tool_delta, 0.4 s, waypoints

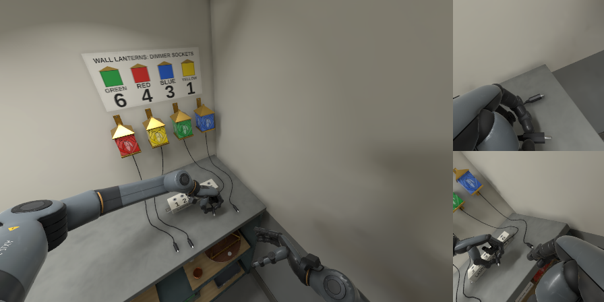R 99 567 251, -93 34 14, 24 26 94, 96, tips 17 -13 122, 29 106 123, 6 107 125, -18 107 121. L -56 630 430, 14 96 -23, -78 -4 -63, 1, tips 17 -32 108, 25 -54 109, 6 -44 67, -13 -41 59. Base. Camera 678, 0 59 80, 100 0 0

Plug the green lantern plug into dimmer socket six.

R500500500 L482486440513471510499t501496499i500504498m500500500r500500500 B500500500
